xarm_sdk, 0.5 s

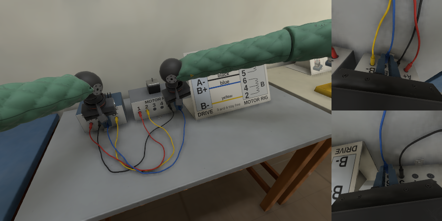R 869 165 53, 28 -17 -95, -12 97 -21, 10. L 828 483 54, 26 3 -97, -12 99 0, 10. Camera 314 297 444, 81 -10 -58, -18 -98 -7
right.set_servo_cartesian([868.5, 164.6, 53.0, -167.5, 14.4, -169.9])
right.set_gripper_position(80)
left.set_servo_cartesian([828.3, 483.5, 53.6, -179.8, 14.9, -173.1])
left.set_gripper_position(81)

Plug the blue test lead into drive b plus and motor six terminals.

right.set_servo_cartesian([877.5, 166.6, 52.8, -167.5, 14.4, -169.9])
right.set_gripper_position(0)
left.set_servo_cartesian([837.8, 484.2, 54.1, -179.9, 14.9, -173.1])
left.set_gripper_position(0)
